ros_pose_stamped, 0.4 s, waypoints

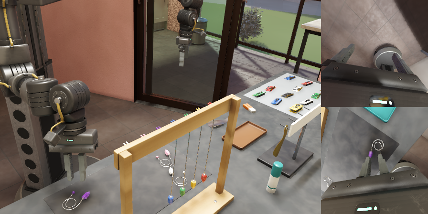R 405 -519 69, 10 -23 -97, -98 -21 -5, 21. L 507 377 81, 0 0 -100, 0 -100 0, 110. Base. Camera 746 -1027 609, -21 84 -49, 96 26 4
right_pose: {position: {x: 0.4055, y: -0.5187, z: 0.0690}, orientation: {x: 0.771, y: -0.625, z: 0.110, w: 0.057}}
right_gripper: {position: 0.0214}
left_pose: {position: {x: 0.5075, y: 0.3775, z: 0.0805}, orientation: {x: 1.000, y: 0.000, z: 0.000, w: 0.000}}
left_gripper: {position: 0.1100}
base: {forward: 0.0000, left: 0.0000, turn_left: 0.000}

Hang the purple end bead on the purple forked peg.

right_pose: {position: {x: 0.3905, y: -0.5212, z: 0.0390}, orientation: {x: 0.741, y: -0.664, z: 0.074, w: 0.064}}
left_pose: {position: {x: 0.5076, y: 0.3775, z: 0.0805}, orientation: {x: 1.000, y: 0.000, z: 0.000, w: 0.000}}
